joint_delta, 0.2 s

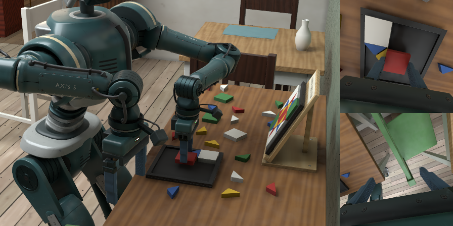R joints -14 112 16 106 110 -85 20, 386 -429 220, 0 0 -100, 0 -100 0, 110. L joints 73 25 -89 119 -107 92 104, 326 38 47, 0 0 -100, 17 -99 0, 54. Torso joints 362. Base. Camera 857 -1276 818, -37 83 -41, 91 42 2

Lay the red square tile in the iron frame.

L497500497498495498499496 B500500500
